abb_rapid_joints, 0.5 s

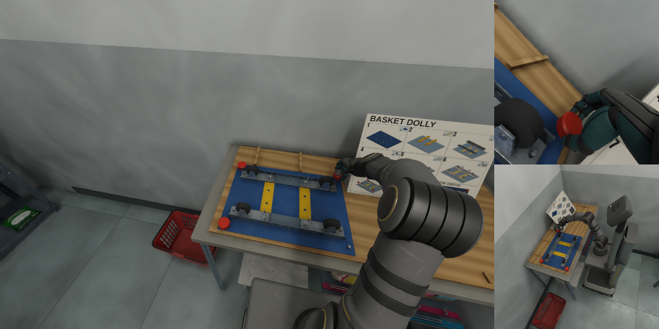R joints 15 26 -1 100 43 18 -51, 583 -94 934, 9 4 -100, 100 0 9, 30, tips 10 19 104, 21 62 105, 4 61 105. Torso joints 521. Base. Head 11 45. Camera 20 174 1496, 69 14 -71, 19 -98 0
MoveAbsJ [15.3,25.6,-0.6,99.7,42.6,18.5,-51.5], vmax, fine, tool0;
g_MoveTo 29.7;
Set_thumb [9.6,19.4,103.7];
Set_index [21.3,62.0,104.9];
Set_middle [4.3,61.5,104.7];
Set_torso [520.8];
Set_base [0.0,0.0,0.0];
Set_head [11.1,45.0];

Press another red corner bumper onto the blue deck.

MoveAbsJ [17.1,27.0,1.6,100.3,44.3,16.6,-54.0], vmax, fine, tool0;
g_MoveTo 14.9;
Set_thumb [16.5,53.4,89.6];
Set_index [17.9,43.2,99.0];
Set_middle [4.4,44.0,97.9];
